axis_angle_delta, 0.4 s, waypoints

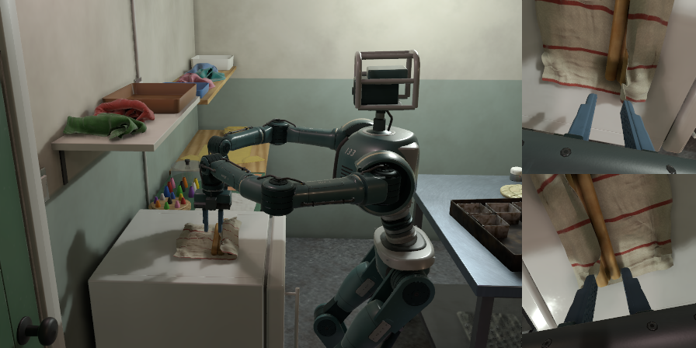R 551 -62 112, 4 0 -100, 100 0 4, 33. L 543 120 103, 2 0 -100, -100 2 -2, 32. Base. Camera 320 1575 773, 5 -95 -32, -100 -5 0

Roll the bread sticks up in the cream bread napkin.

left position: -2.2 -0.2 -3.0; rotation: -0.03 -1.00 0.03 0.8
base: 0.0 0.0 0.0
